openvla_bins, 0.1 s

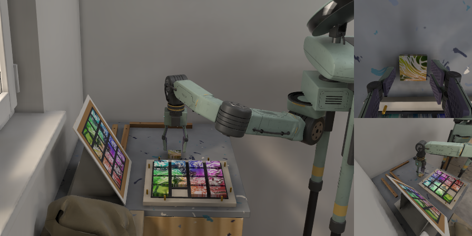R -9 106 1900, -3 93 37, 100 3 1, 58. Base. Camera 847, 3 -93 -37

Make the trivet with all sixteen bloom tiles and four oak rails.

128 131 129 128 127 128 124 128 128 128
